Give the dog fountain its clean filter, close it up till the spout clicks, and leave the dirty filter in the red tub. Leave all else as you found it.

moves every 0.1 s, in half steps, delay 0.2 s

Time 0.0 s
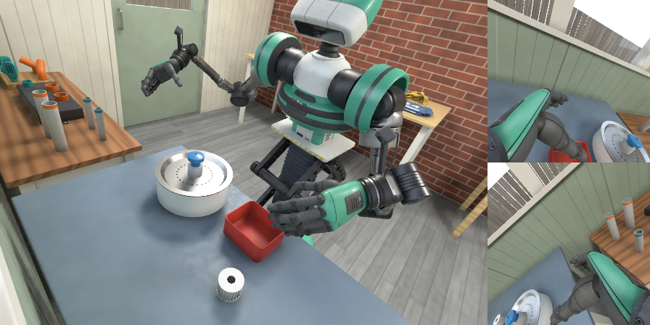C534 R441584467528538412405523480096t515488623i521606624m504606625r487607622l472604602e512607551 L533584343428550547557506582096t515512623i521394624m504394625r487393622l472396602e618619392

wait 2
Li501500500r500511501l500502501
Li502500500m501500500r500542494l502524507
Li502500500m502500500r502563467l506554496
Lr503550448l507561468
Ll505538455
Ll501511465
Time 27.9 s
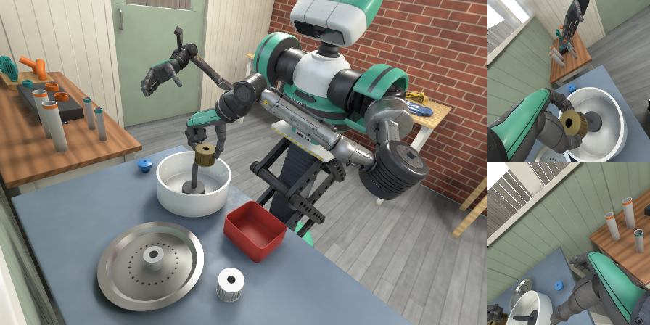C534 R441584467528538412405523480096t515488623i521606624m504606625r487607622l472604602e512607551 L489593390499600500588500452045t516488624i524428626m507426626r490457556l478459551e586566352

L580522437500478498500
L578520438500478498500
L577524440502478498500
L572522445502480500500
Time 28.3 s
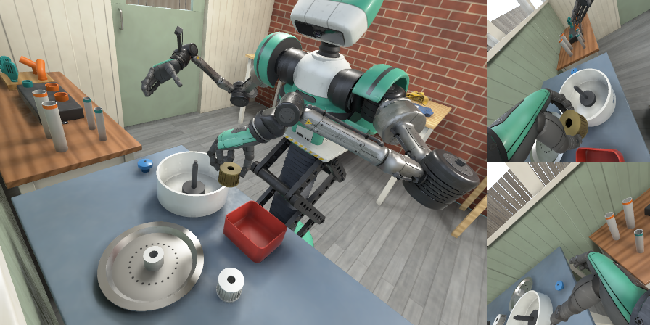C534 R441583467528538412405523480096t515488623i521606624m504606625r487607622l472604602e512607551 L506597376499600500595501468045t516488624i524428626m507426626r490457556l478459551e609565349

L561518452500482500500
L544514466500488498500
L526508478500494498500
L510504492
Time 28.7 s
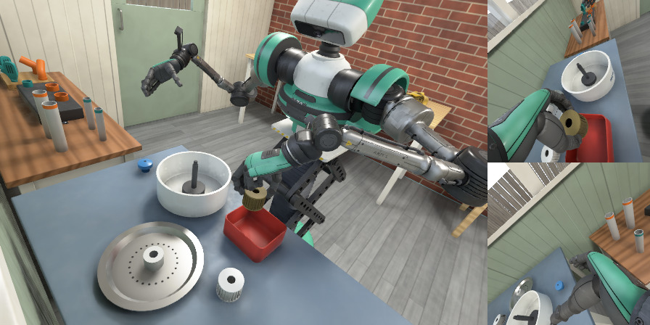C534 R441583467528538412405523480096t515488623i521606624m504606625r487607622l472604602e512607551 L522601364499600500599501483045t516488624i524428626m507426626r490457556l478459551e629561352

L502500498500498500500
hold
hold
L502510500
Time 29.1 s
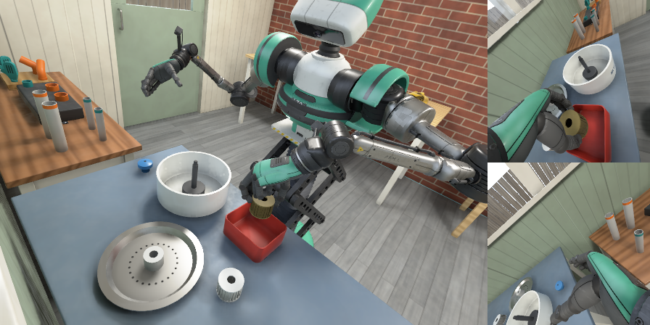C534 R441584467528538412405523480096t515488623i521606624m504606625r487607622l472604602e512607551 L525603361500600500599500486045t516488624i524428626m507426626r490457556l478459551e633560354

L502522500
L504540499
L504556499
L502564500
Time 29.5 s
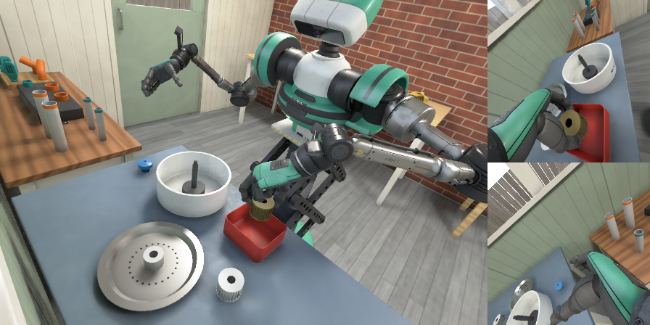C534 R441584467528538412405523480096t515488623i521606624m504606625r487607622l472604602e512607551 L525605361500600500599500486045t516488624i524428626m507426626r490457556l478459551e633561354

L500562500
L500550500
L500536500
L500528500
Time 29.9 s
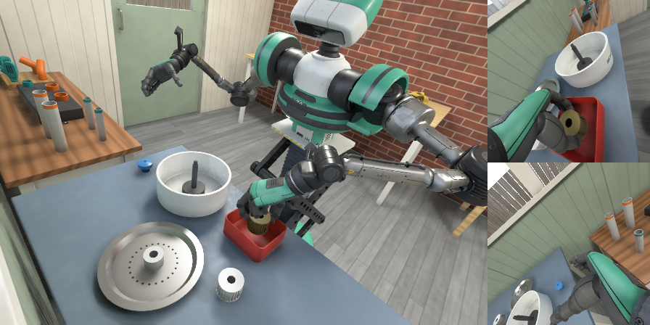C534 R441584467528538412405523480096t515488623i521606624m504606625r487607622l472604602e512607551 L526618360500600500599500486045t516488624i524428626m507426626r490457556l478459551e633563354

L500526502
L500522500
L500516500
L500510500
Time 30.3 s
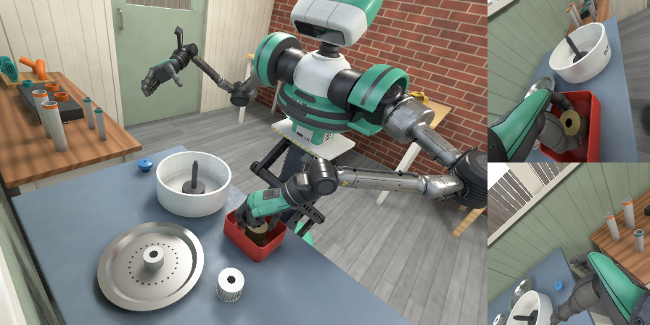C534 R441584467528538412405523480096t515488623i521606624m504606625r487607622l472604602e512607551 L526625360500600500599500486045t516488624i524428626m507426626r490457556l478459551e633565354

hold
hold
hold
L502502500t500492499i499504499m500503499
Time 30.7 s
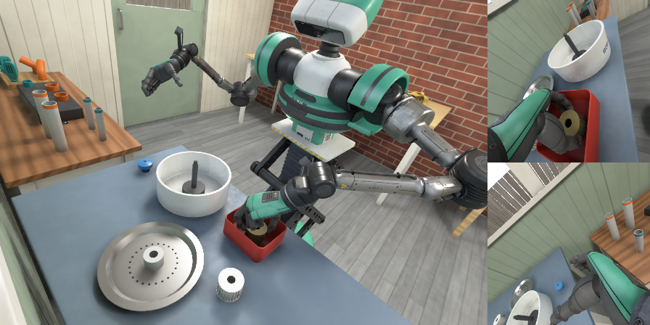C534 R441583467528538412405523480096t515488623i521606624m504606625r487607622l472604602e512607551 L526627360500600500599500486045t516488624i524429626m507426625r490457556l478459551e632566354

L502500500t500499500i500499500m500500501
L500500500t500501500m500499500
Lt500501500i500498500m500498500
Lt500502500i500498500m500498499
Lt500503500i500497500m500497500
Lt500507500i500488500m500491500r500501504l500500502
Li500487500m500490500l500501503
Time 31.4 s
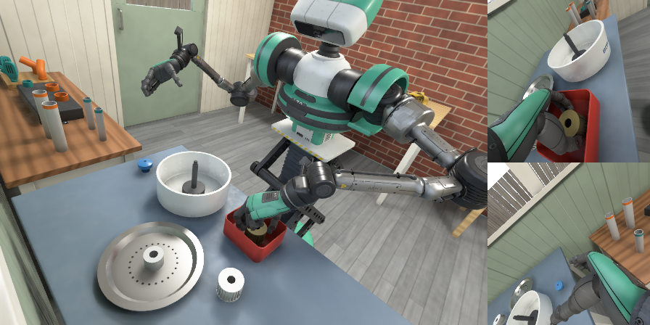C534 R441584467528538412405523480096t515488623i521606624m504606625r487607622l472604602e512607551 L526627361500600500599500486051t516491624i524426626m507423625r490457556l478459551e632566354

Lt499503500m500492500r500502507l501502506
Lt499498500i499496499l500501503
L500496500t499500500i499497499m500497500r500499503
L502486500t500504500i499494500m500494500r500500502l500500502
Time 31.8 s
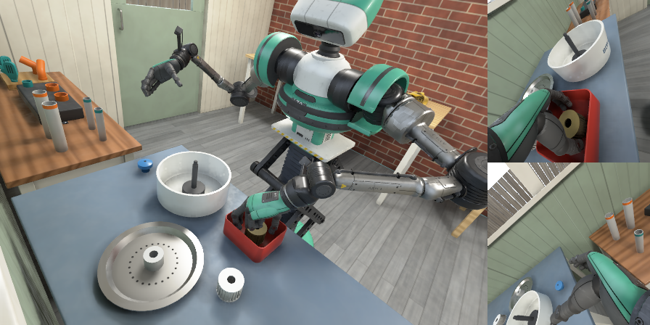C534 R441583467528538412405523480096t515488623i521606624m504606625r487607622l472604602e512607551 L526627361500600500599500486068t515496624i524413626m507413625r490459562l478460555e632566354

L502474500i500494500r500500502
L500458500
L499446496r500501501l501500502
L493450477500496500500r500501501e493484495
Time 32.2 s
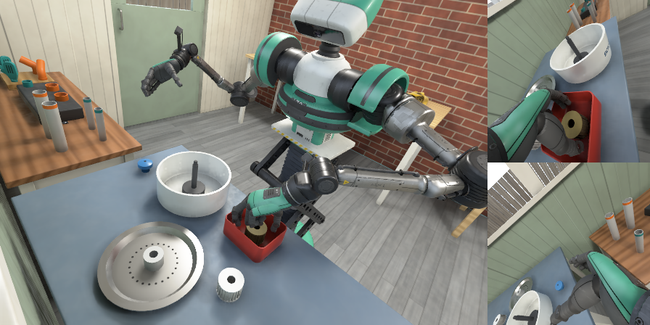C534 R441583467528538412405523480096t515488623i521606624m504606625r487607622l472604602e512607551 L526623360500600500599500486076t515499624i524407625m507408625r490459565l478460558e633565354

L486462456500494500500
L476478429500492500500
L472492410500488500500
L468502403500488500500l500501500
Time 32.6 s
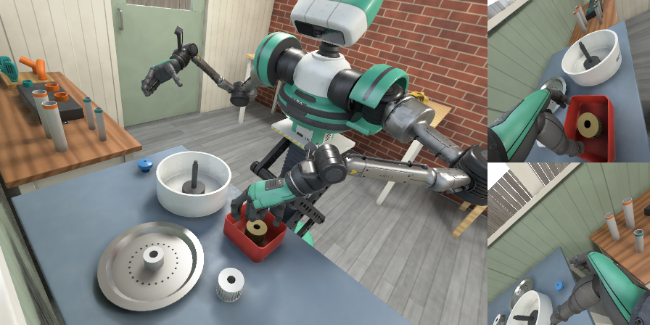C534 R441583467528538412405523480096t515488623i521606624m504606625r487607622l472604602e512607551 L524613354500600500599500489078t515500624i524406625m507407625r490460566l479460559e632562354

L468510403500488500500
L470518410500488500500
L475524424498490500500
L485524450498492500500
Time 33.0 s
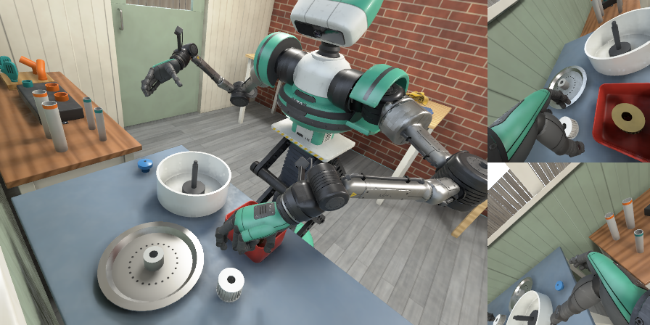C534 R441584467528538412405523480096t515488623i521606624m504606625r487607622l472604602e512607551 L517614333500600501600500499078t515500624i524406625m507407625r490460566l479461559e623566351

L492522475
L498514490
hold
hold
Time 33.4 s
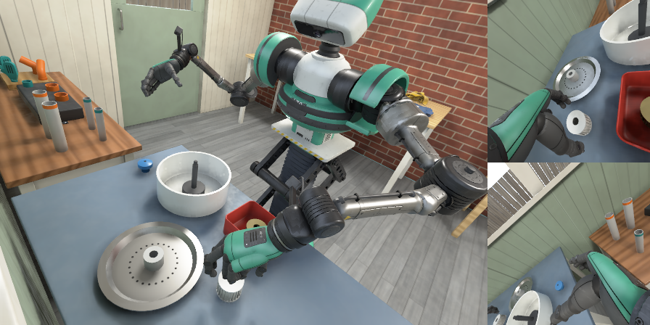C534 R441584467528538412405523480096t515488623i521606624m504606625r487607622l472604602e512607551 L514619323500600501600500503078t515500624i524406625m507407625r490460566l479461559e616569351

hold
L496506501t500494500i500506500m500505500
L490514500
L488524501t500494500i500506500m500505500
L490530502t500494500i500506500m500505500
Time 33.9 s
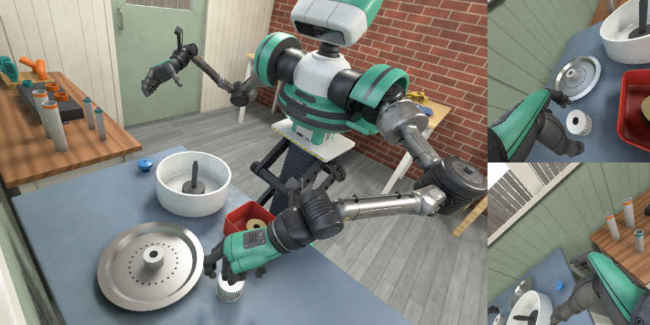C534 R441584467528538412405523480096t515488623i521606624m504606625r487607622l472604602e512607551 L514620323500600500600500503078t515500624i524407625m507407625r490460566l479461559e616569351

L497530503t500495500i500506500m500505500
L500522500t500495500i500506500m500505500e500500500
L500510500t500495500i500505500m500505500
Lt500496500i500505500m500505500
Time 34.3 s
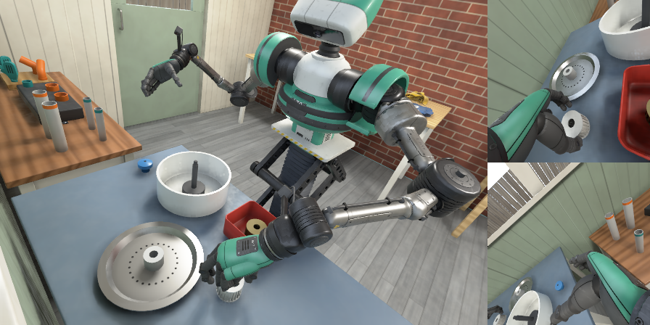C534 R441584467528538412405523480096t515488623i521606624m504606625r487607622l472604602e512607551 L511626323500600500600500503060t515491624i524416625m507415625r490460566l479461559e613572351

Lt500496500i500505500m500505500
Lt500496500i500505500m500505500
Lt500501500i500501500m499500500
Lt500495500i500501500m500502499
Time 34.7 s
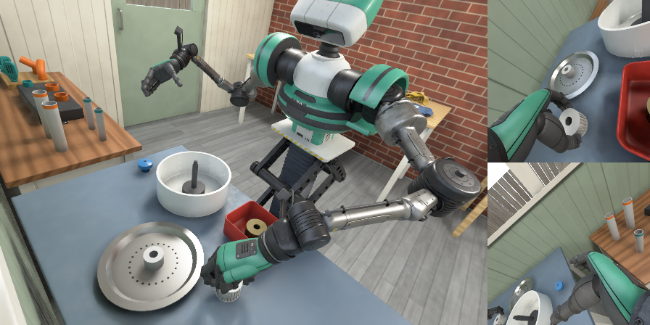C534 R441584467528538412405523480096t515488623i521606624m504606625r487607622l472604602e512607551 L511627323500600500600500503050t515487624i524422625m507421625r490460566l479461559e613571351

Lt500489499i500503500m500504499r500500497l500499498
Lt501485498i499505499m500506498l501500497
Lt501487498r500500497l501499497
Lt501487498i499507499m500508498r500500497l501499498
Lm500508499r500500497l501500498
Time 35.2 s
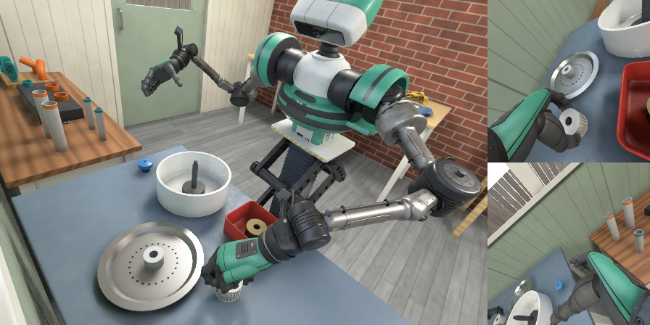C534 R441584467528538412405523480096t515488623i521606624m504606625r487607622l472604602e512607551 L511627323500600500600500503047t515485624i524423625m506422625r490460564l479461557e613571351

Lr500500497l500500498
L500498500r500500497l500500498
L498488502
L497476507500502500500r500499498l500499498
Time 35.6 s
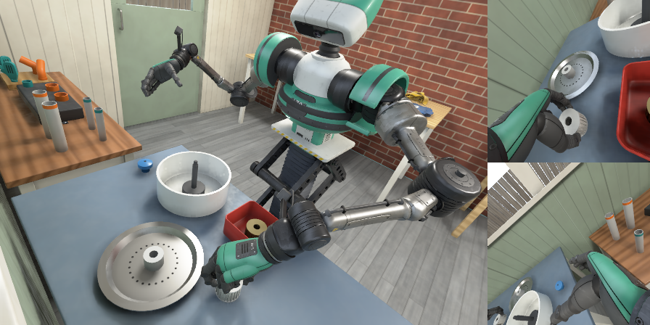C534 R441584467528538412405523480096t515488623i521606624m504606625r487607622l472604602e512607551 L511627323500600500600500503046t515485624i524424625m506422625r490460561l479460555e613571351

L491462525500508500500
L482450547500514500500
L472444566500518500500r499499498l500499499
L466444577500520500500
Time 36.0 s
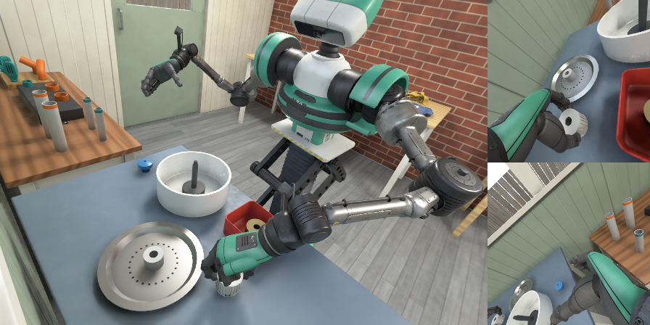C534 R441584467528538412405523480096t515488623i521606624m504606625r487607622l472604602e512607551 L511624325500600500600500502046t515485624i524424625m506422625r490460558l479460553e613570350

L465446583500520500500
L465448583500520500500r500498499
L464452586500522500500e462488496
L464454586500522500500e458486497
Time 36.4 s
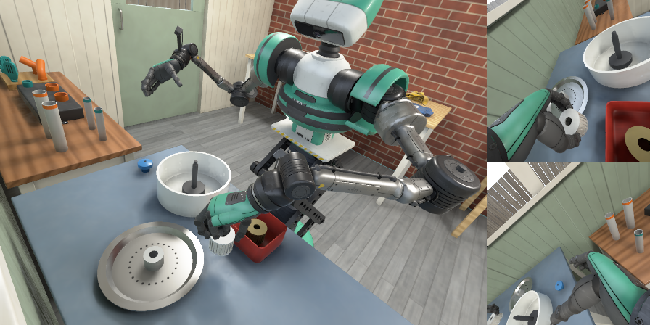C534 R441584467528538412405523480096t515488623i521606624m504606625r487607622l472604602e512607551 L504611342500600500599500486046t515485624i524424625m506422625r490459556l478458551e609568350

L464456588500520500500
L462458588502520500500
L462462588502520500500
L462464588500520500500
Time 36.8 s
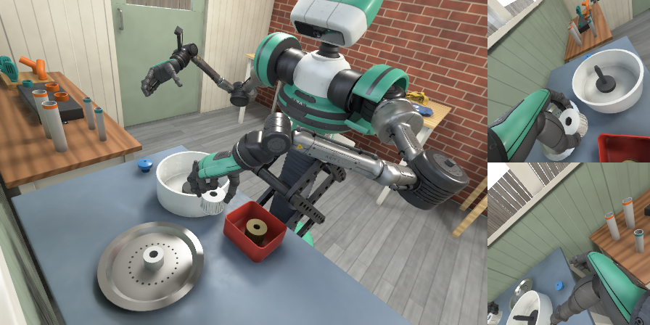C534 R441584467528538412405523480096t515488623i521606624m504606625r487607622l472604602e512608551 L496601361500600499596500471046t515485624i524424625m506422625r490457556l478458551e601566349

L461468593500520500500
L461474591500520500500e436486514
L465488583500520500500
L471498572500516502500
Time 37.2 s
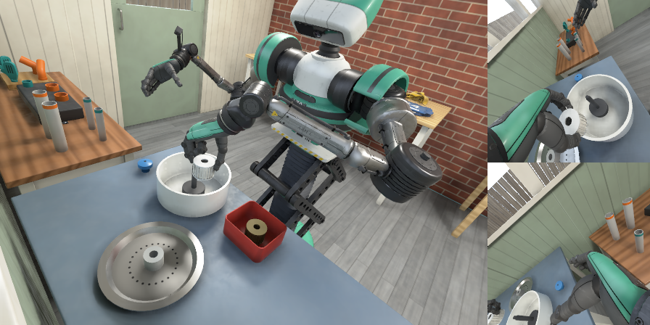C534 R441584467528538412405523480096t515488623i521606624m504606625r487607622l472604602e512608551 L489594378500600500591500458046t515485624i524424625m506422625r490457556l478458551e587565352

L482510547502512502500
L490518521
L497514507500502500500
hold
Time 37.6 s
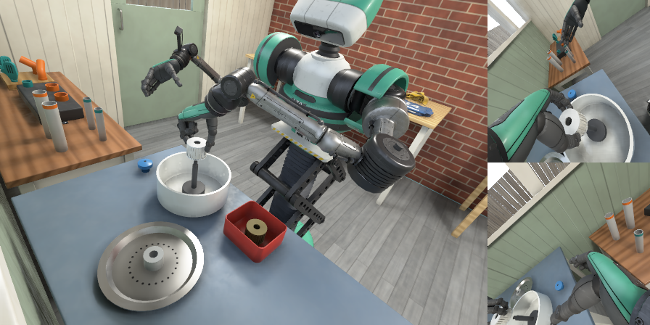C534 R441584467528538412405523480096t515488623i521606624m504606625r487607622l472604602e512607551 L481592396500600500584500445046t515485624i524424625m506422625r490457556l478458551e577564355

hold
hold
L502508500
L502516500
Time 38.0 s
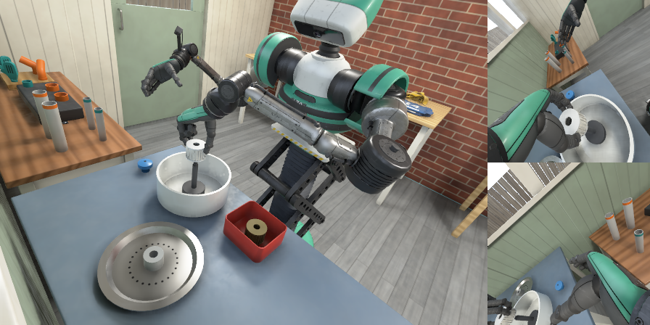C534 R441584467528538412405523480096t515488623i521606624m504606625r487607622l472604602e512607551 L481594397500600500583500445046t515485624i524424625m506422625r490457556l478458551e576565355

L502522500
L502522500
L502524500
L500524500
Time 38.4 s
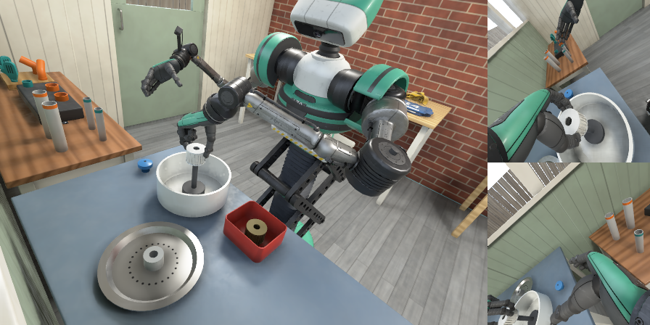C534 R441584467528538412405523480096t515488623i521606624m504606625r487607622l472604602e512607551 L481597397500600500583500445046t515485624i524424625m506422625r490457556l478458551e577567355

L500526500
L500526500
L500534502
L500540502
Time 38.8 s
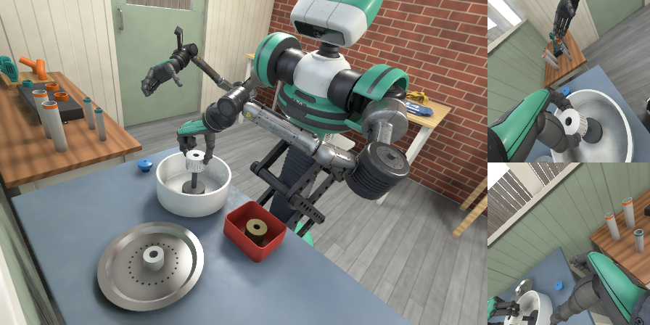C534 R441584467528538412405523480096t515488623i521606624m504606625r487607622l472604602e512607551 L481603397500600500583500445046t515485624i524424625m506423625r490457556l478458551e578569356

L500544500
L500544502
L500536502
L500528502e502506502
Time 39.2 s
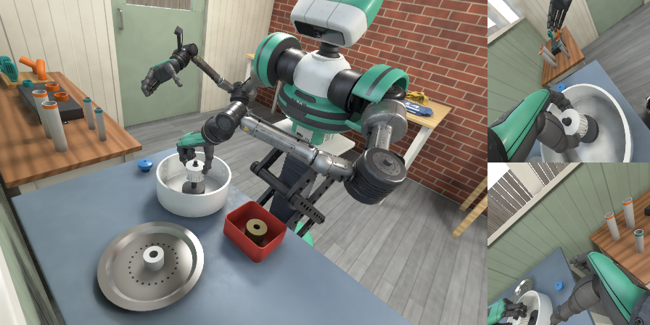C534 R441584467528538412405523480096t515488623i521606624m504606625r487607622l472604602e512607551 L481611397500600500583500445046t515485624i523425625m506423625r490457556l478458551e579573356

L500522502t502486498e502502502
L500520502
L500518502
L500516500
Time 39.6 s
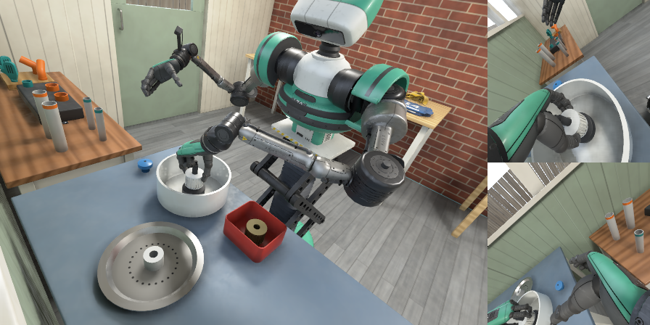C534 R441583467528538412405523480096t515488623i521606624m504606625r487607622l472604602e512607551 L481618397500600500583500445046t515485624i523425625m506423625r490457556l478458551e579575357

hold
L500502502
hold
hold
L500500500t501493500i500503500m500503500
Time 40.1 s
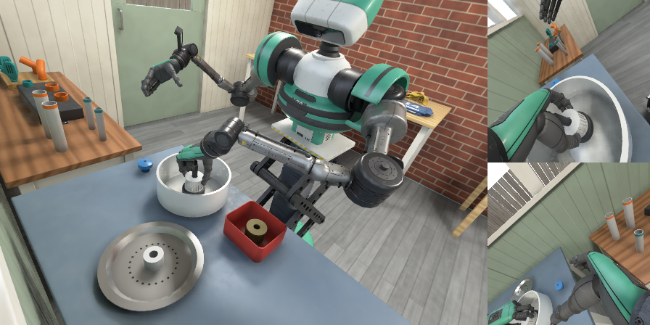C534 R441584467528538412405523480096t515488623i521606624m504606625r487607622l472604602e512607551 L481621397500600500583500445046t515486624i523425625m506423625r490457556l478458551e580576357

L500498500t501500500i500500501m500501500
Lt500501500i500499500m500499500
Lt500501500i500498500m500498500
Lt500502500i500498500m500497500
Lt500502500i500497500m500497500
Lt500507500i500490500m500492500r500501504l500501501
Lt500505500l501503503
Lr500502507l501502505
Ll500501503
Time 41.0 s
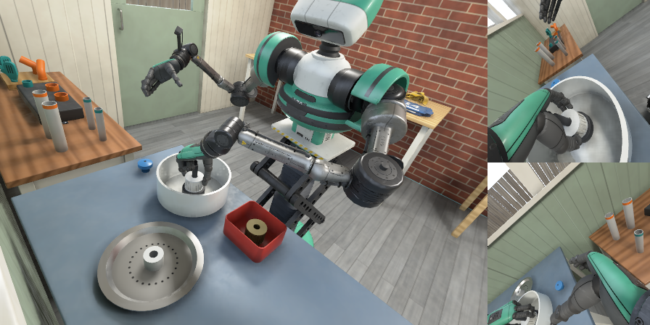C534 R441584467528538412405523480096t515488623i521606624m504606625r487607622l472604602e512607551 L481621397500600500583500445057t515490624i524419626m506418626r490457557l478459551e580576357

L500496500t500501500i500498500m500498500r500499503l500500502
L500486500i500499500r500500502l500500502
L500472502t500501500r500500502
L500450500
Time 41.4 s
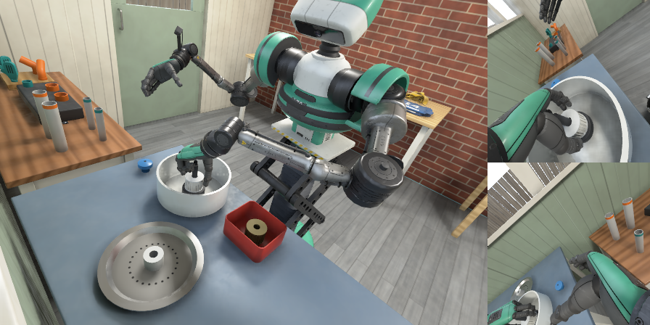C534 R441584467528538412405523480096t515488623i521606624m504606625r487607622l472604602e512607551 L481621397500600500583500445066t515494624i524413626m506413626r490459563l478461556e580576357

L500430500r500501501l500500502
L500426500r500501501
L501434494498500500500
L495452470495498503500l501500501
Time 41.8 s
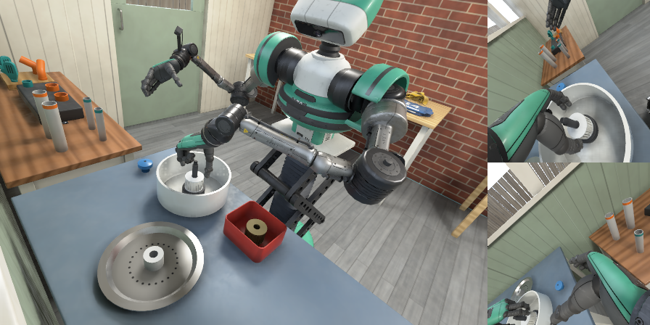C534 R441584467528538412405523480096t515488623i521606624m504606625r487607622l472604602e512607551 L481611397500600500583500445068t515495624i524412626m506412625r490459565l478461558e579572356

L490474445491498506500e508478492
L486494419487496507500
L485504403484496510500
L482514400484496510500
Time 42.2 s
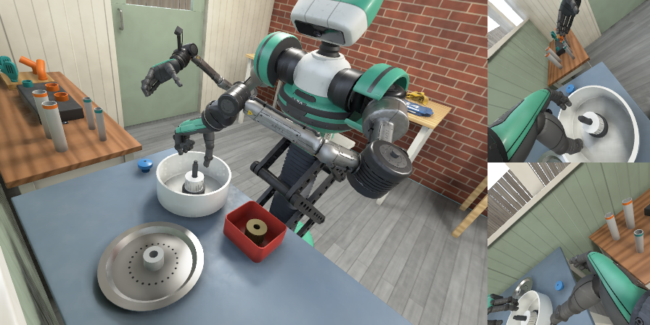C534 R441584467528538412405523480096t515488623i521606624m504606625r487607622l472604602e512607551 L480600391497600496584500445068t515495624i524412626m506412625r490460566l479461560e579567355

L481522398482496510500
L481526398482496510500
L482530400482494510500
L483538403482494510500
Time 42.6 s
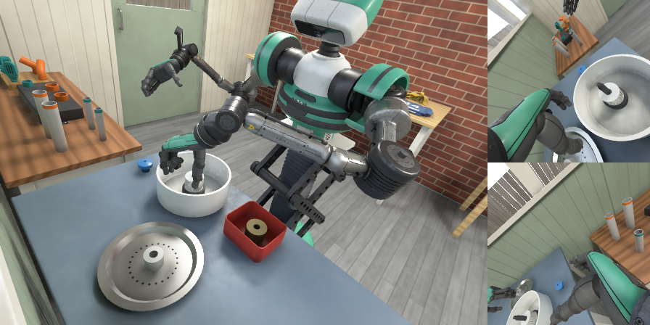C534 R441584467528538412405523480096t515488623i521606624m504606625r487607622l472604602e512607551 L475603368491598484585500448068t515495624i524412626m506412625r490460566l479461560e581567354

L484544409482496510500
L485550421484496510500e501514504
L488554437486496509500e499514504
L493546461489498506500
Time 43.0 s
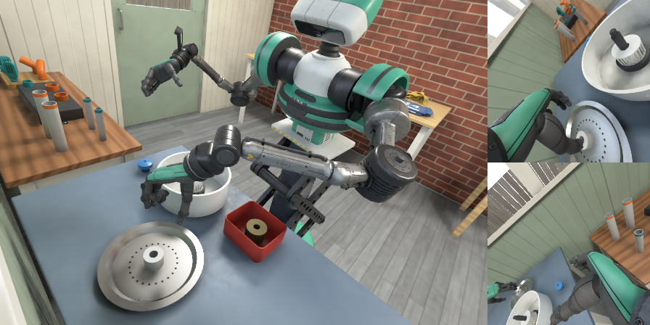C534 R441584467528538412405523480096t515488623i521606624m504606625r487607622l472604602e512607551 L471611346484594471587499451068t515495624i524412626m506412625r490460566l479461560e581570355

L497532484493500506500
L500516498
hold
L500498500
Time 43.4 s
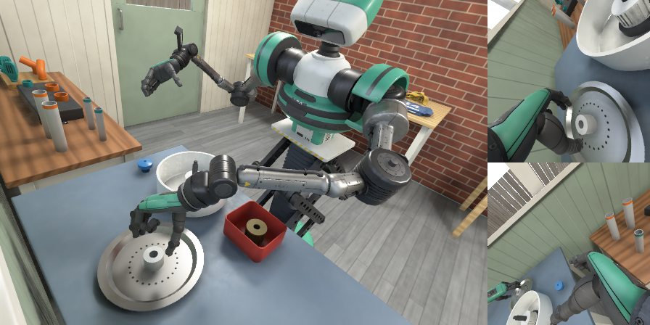C534 R441583467528538412405523480096t515488623i521606624m504606625r487607622l472604602e512607551 L469621337480591463588500453068t515495624i524412626m506412625r490460566l479461560e581573356

hold
L500500500t500497500i500502500m500503500
L500506498t500494500i500504500m500505500
L502516498m500505500
L502526498t500495500i500504500m500505500
L502534498t500496500i500504500m500505500
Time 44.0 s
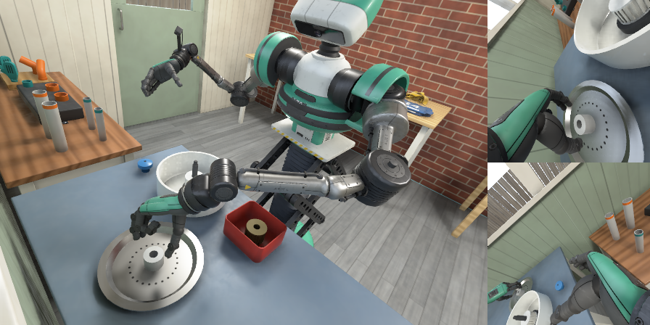C534 R441584467528538412405523480096t515488623i521606624m504606625r487607622l472604602e512607551 L469622336480591463588500453063t515492624i524414626m506414626r490460566l479461560e581574356

L502530498t500496500i500504500m500505500
L500520500t500496500i500505500m500505500
L500510500t500496500i500505500m500505500
Lt500496500i500505500m500505500
